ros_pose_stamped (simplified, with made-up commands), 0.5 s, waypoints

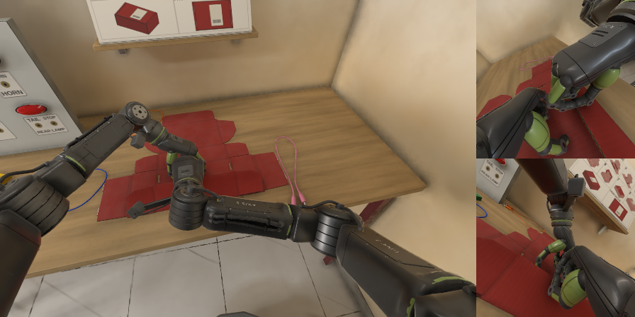R 495 98 45, 43 5 -90, 89 11 43, 0, tips 18 39 101, 20 52 101, 6 43 71, -9 40 63, -21 39 57. L 532 96 14, -29 -4 -96, -12 99 -1, 42, tips 17 -9 120, 14 -87 122, 6 -44 74, -10 -40 66, -21 -39 60. Base. Camera 96 -8 546, 67 -7 -73, -11 -99 0
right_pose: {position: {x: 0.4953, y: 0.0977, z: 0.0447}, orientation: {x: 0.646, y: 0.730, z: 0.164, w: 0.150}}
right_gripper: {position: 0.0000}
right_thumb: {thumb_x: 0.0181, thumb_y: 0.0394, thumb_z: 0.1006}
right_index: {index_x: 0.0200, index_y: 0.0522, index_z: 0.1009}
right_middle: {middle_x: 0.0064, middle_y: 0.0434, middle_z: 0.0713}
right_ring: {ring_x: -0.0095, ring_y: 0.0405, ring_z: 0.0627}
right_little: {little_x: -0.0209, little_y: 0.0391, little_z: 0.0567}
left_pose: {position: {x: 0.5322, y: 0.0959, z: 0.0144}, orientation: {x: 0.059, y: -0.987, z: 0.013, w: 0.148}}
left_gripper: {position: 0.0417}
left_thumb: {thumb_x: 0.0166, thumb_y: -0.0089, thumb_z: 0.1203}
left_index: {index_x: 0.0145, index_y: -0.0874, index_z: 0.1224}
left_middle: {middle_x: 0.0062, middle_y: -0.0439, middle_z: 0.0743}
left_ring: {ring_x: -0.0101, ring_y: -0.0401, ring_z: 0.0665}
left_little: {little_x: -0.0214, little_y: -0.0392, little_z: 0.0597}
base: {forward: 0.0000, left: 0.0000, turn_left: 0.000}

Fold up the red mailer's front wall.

right_pose: {position: {x: 0.4652, y: 0.0721, z: 0.0848}, orientation: {x: 0.613, y: 0.768, z: 0.144, w: 0.122}}
right_gripper: {position: 0.0247}
right_thumb: {thumb_x: 0.0150, thumb_y: 0.0143, thumb_z: 0.1078}
right_index: {index_x: 0.0158, index_y: 0.0753, index_z: 0.1093}
right_middle: {middle_x: 0.0064, middle_y: 0.0434, middle_z: 0.0737}
right_ring: {ring_x: -0.0104, ring_y: 0.0404, ring_z: 0.0662}
right_little: {little_x: -0.0211, little_y: 0.0391, little_z: 0.0590}
left_pose: {position: {x: 0.5281, y: 0.0987, z: -0.0070}, orientation: {x: 0.061, y: -0.986, z: 0.010, w: 0.154}}
left_gripper: {position: 0.0268}
left_thumb: {thumb_x: 0.0117, thumb_y: -0.0119, thumb_z: 0.1193}
left_index: {index_x: 0.0140, index_y: -0.0770, index_z: 0.1228}
left_middle: {middle_x: 0.0062, middle_y: -0.0439, middle_z: 0.0746}
left_little: {little_x: -0.0211, little_y: -0.0392, little_z: 0.0600}
base: {forward: 0.0001, left: -0.0001, turn_left: 0.000}
